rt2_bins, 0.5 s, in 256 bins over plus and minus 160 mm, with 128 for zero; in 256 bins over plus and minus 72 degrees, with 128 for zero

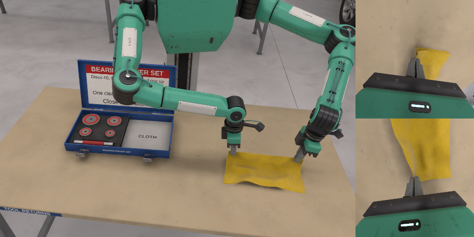R 549 75 55, 4 13 -99, 94 -34 0, 2. L 624 308 56, -4 -13 -99, 95 -32 0, 2. Base. Camera 1269 -310 876, -75 16 -65, 19 98 3

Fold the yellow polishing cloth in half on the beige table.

0 104 137 103 128 128 128 255 103 137 104 128 128 128 255 128 128 128
